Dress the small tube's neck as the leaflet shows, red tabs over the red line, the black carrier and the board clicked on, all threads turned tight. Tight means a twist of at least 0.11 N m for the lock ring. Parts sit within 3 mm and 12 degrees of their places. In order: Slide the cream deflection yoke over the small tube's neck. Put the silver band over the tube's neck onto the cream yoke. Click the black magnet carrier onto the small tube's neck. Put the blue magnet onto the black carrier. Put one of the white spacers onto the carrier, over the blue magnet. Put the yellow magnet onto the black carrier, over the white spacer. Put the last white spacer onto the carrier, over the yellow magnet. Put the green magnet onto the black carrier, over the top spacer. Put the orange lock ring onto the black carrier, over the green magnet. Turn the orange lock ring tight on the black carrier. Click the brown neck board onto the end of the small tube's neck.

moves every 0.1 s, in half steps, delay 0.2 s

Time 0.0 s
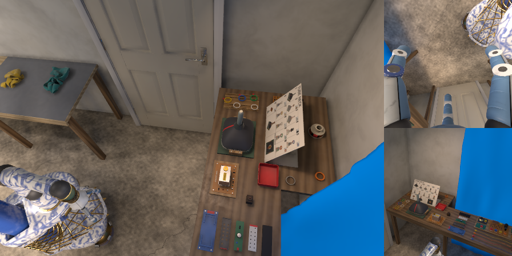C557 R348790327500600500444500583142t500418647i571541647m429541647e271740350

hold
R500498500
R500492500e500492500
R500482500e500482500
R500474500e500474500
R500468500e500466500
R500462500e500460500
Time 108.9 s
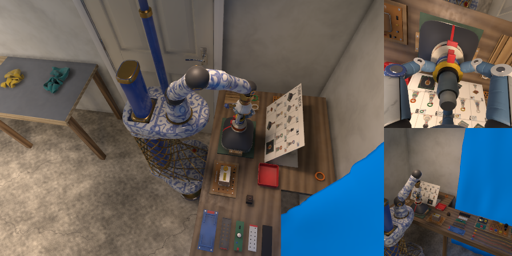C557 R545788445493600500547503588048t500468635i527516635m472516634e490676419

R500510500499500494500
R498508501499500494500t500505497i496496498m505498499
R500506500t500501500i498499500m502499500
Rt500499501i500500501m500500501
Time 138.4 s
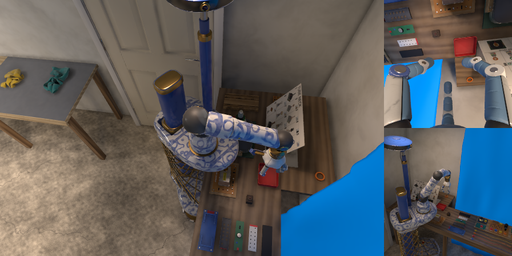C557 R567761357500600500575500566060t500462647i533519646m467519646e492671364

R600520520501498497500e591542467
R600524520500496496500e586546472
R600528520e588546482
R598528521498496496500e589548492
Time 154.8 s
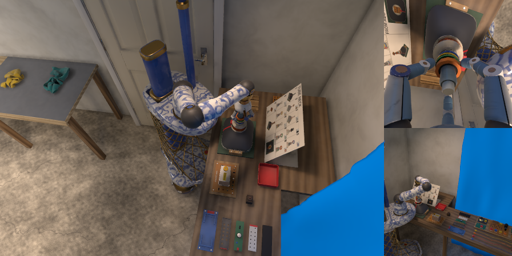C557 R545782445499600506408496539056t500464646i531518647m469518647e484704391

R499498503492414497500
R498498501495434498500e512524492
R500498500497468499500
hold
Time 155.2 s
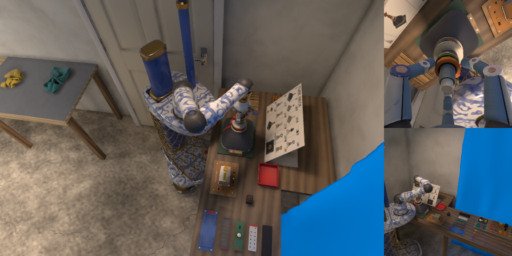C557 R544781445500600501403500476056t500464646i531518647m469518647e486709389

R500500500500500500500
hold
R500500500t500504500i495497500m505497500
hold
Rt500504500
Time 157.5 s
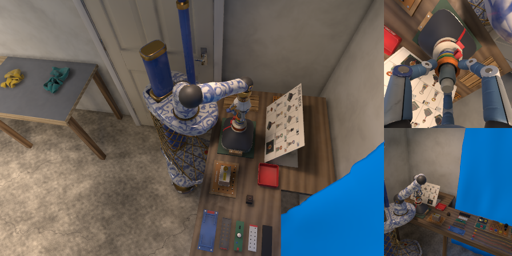C557 R545781445500600500505500600045t500469646i525515646m473515646e483686404

R497502499501612502500t500511497i486491494m516491494
R496502502501612502500t500511497i485490494
R496502502501612502500t500512497i484489493m518489493e502466558
R496504500500612500500t500512496i483488492m519489492
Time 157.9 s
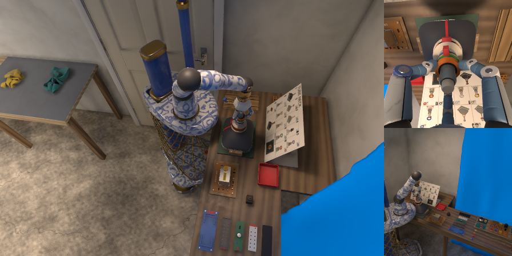C557 R545781445500600500578500563044t500470646i525516646m474515646e482675416

R496504500500612500500
R496504502501612502500e507476554
R496504502503612501500t500512495i481487491m519487491
R496504500500612500500
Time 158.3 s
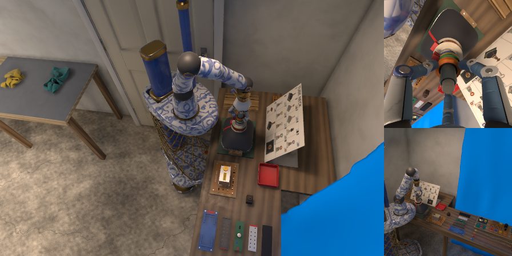C557 R545781445500600499599500484044t500471646i525516646m474516646e483668430

R496504502500612500500e507488539
R496504502501612502500
R496504500501612502500t500510497i483489493m516489493
R495504502500610500500t500510498i484491494m514490495
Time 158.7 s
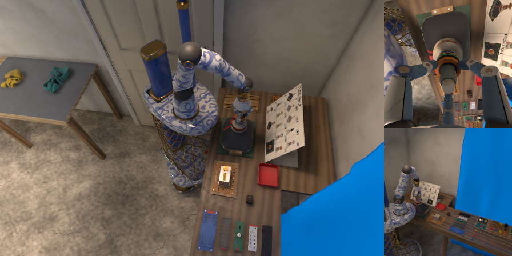C557 R545781445501600500554500416044t500470645i526515646m475515646e484664440

R495504502500612500500t500508498i486493495m511492496
R496504502501586502500t500504499i493496498m506496498
R497506503501542502500t500501499i499500500m500500499
Rt500500499i500501500m499500500
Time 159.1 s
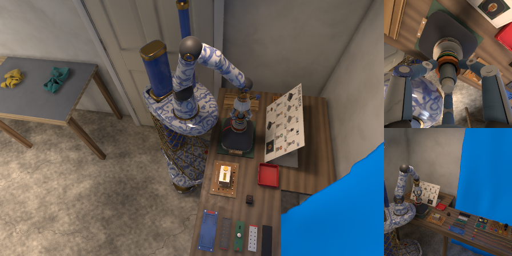C557 R545781445501600500476500403044t500469646i526515646m475515646e485663447

R496504502t500499500i501501500m499500500
Rt500498500i501501500m498500500
Rt500498500m498501500
Rt500498500
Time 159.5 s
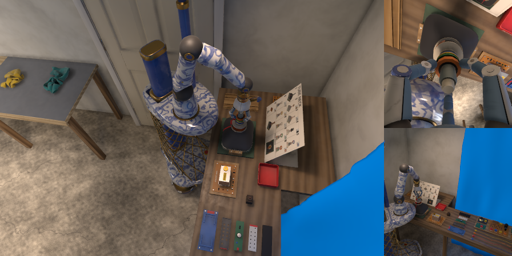C557 R545781445501600500465500406048t500468645i529516647m474516646e485663448

Rt500499500
R498500501500474500500t500501500i500500499
R500500500500428500500e498504481
R501500502500396500500
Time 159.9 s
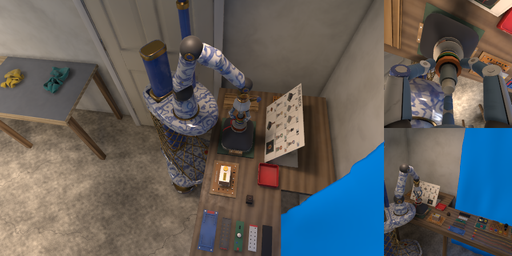C557 R545782445500600500468500405052t500466646i530517647m472517646e486663447

R500500500500386500500
R500500500500384500500i499498500e496508467
R500498500500386500500
R500498500500384500500
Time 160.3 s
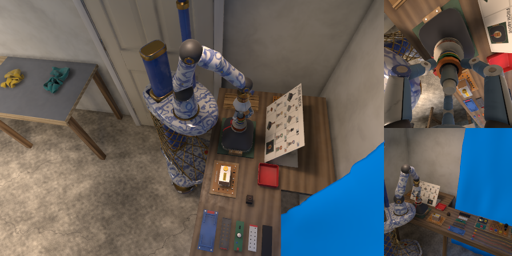C557 R545782445500600500541500409051t500467645i530518646m472517646e485664443

R501500502500384500500i498498500e495516450
R500500500500384500500i499499500
R499500498500384500500
R498500501500384500500e494530434
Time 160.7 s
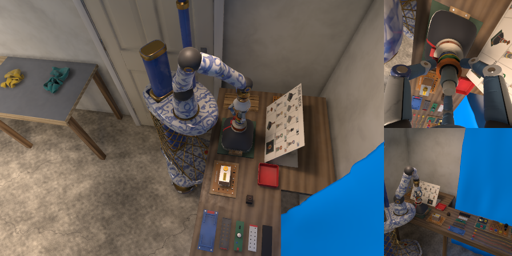C557 R545782445500600500596500472051t500467645i529516646m471517646e484666435

R501500502500386500500m502500500
R502500499500386500500
R500498500500386500500
R500498500500384500500m503499499e500548434
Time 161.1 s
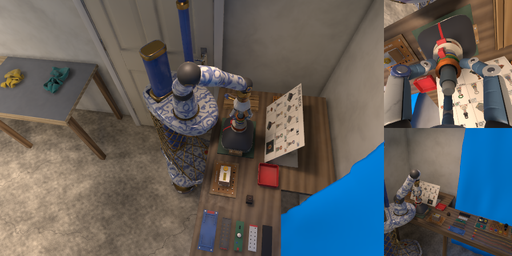C557 R545782445500600500584500554051t500467645i529516646m470517646e482672421

R500500500500384500500i500501500
R500500500499384498500
R498500501499386498500e503554450
R498500501498386501500
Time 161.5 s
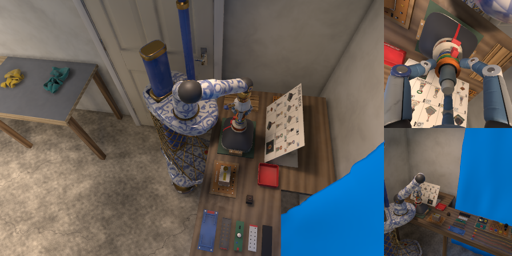C557 R545782445500600500513500599050t500467645i529516646m472517646e483682407

R500500500498384501500
R500500500499384498500e507554462
R500500500499384498500m502500500
R500500500498386501500e513552470
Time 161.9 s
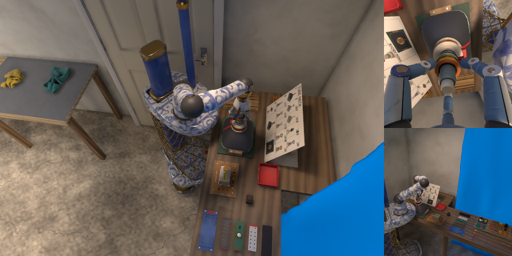C557 R545782445500600500433500574051t500467646i529517646m472517646e484693397

R501500502498384501500t500501499
R500500500499386498500
R499500498499384498500e510550478
R499500498498412501500t500501500i500499500m501500500
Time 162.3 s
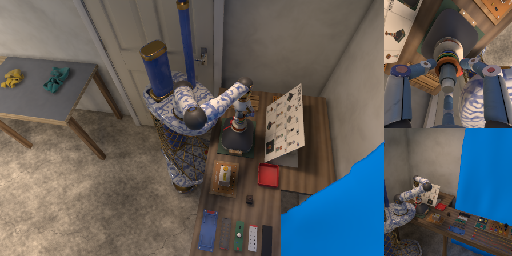C557 R545782445500600500400500497050t500467645i529517646m473517646e486705391

R500500500498456501500m500499500
Rm499500500
hold
hold
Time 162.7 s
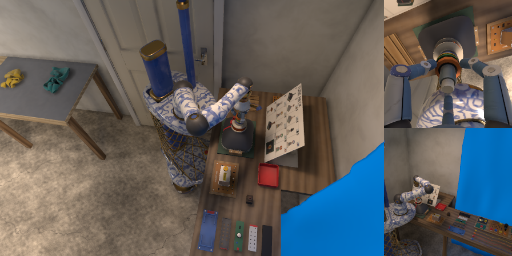C557 R545782445500600500415500448050t500468645i529517646m473517646e488712387

hold
R498498501t500497502i498499501m501499501
Ri496498501m503498501
Rt500497501i496498500
Ri499500499m504497500
Rt500504499i495497498m503497499
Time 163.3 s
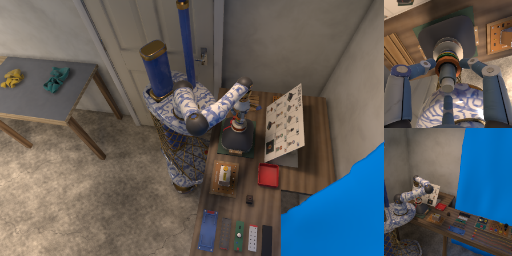C557 R544782445500600500414500448050t500465647i528516647m473516647e488712388

Rt500511497i487493495m511493495
Rt500516495i479488491m519489491
Rt500516495i478487490m521488490
R500500500500508500500
R500500500502548499500
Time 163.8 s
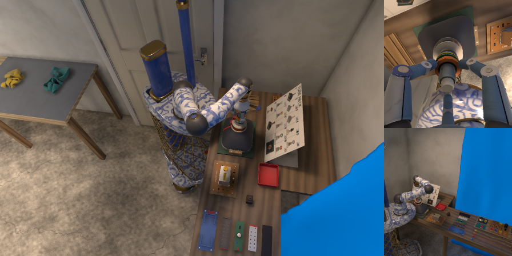C557 R544782445500600500414500448044t500469646i526515646m475514646e488712387

R500500500502590499500t500511497i482490493m516491493e491468515
R500500500501610502500t500506498i487494495m511494496
R502502499501614502500t500502499i492497498m506497498
R502502499500616500500e492452526
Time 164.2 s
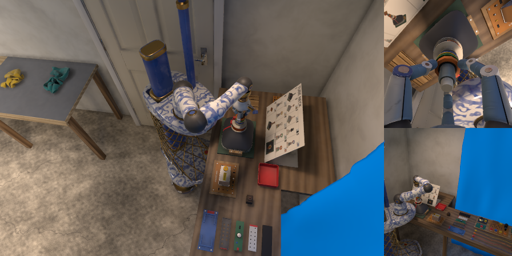C557 R544781445500600500400500491044t500469646i526514646m475514646e486708389

R500500500500616500500
R500500500503614501500t500505499i491495497m509496497
R500502500502614499500t500506499m510496497
R499502498500616500500t500507498i489494496m511495496e494448540
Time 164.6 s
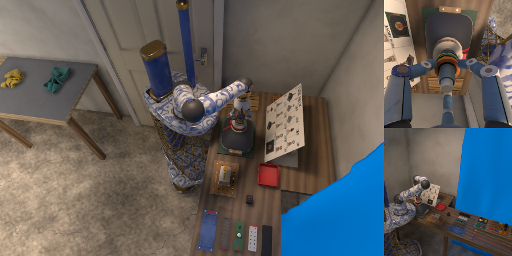C557 R545781445500600500428500570046t500468646i526515646m474514646e484697395

R499502498501616502500t500508498i488493496m513494496
R497502499501616502500i487492495m514493495
R497502499500616500500t500509498i486491495m515493495
R497502499500616500500t500509497i485491494m517492493e496454554
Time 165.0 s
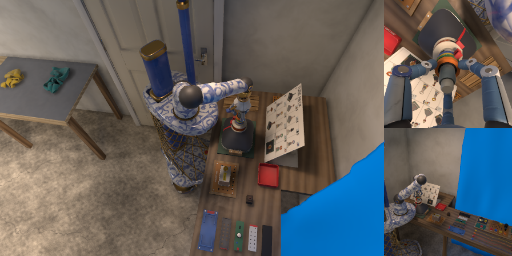C557 R545782445500600500506500600045t500469646i525515646m474515646e483686404

R496502500503614501500t500510497i484490493m518491493
R496502500503614501500
R496502500501614502500
R496504500501614502500e506468561
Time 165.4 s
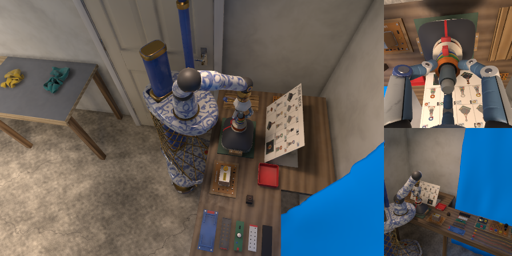C557 R545781445500600500580500560044t500470645i525516646m474515646e482675416

R496504500501614502500
R495504502501616502500
R495504502500616500500e506482552
R495504502500614500500
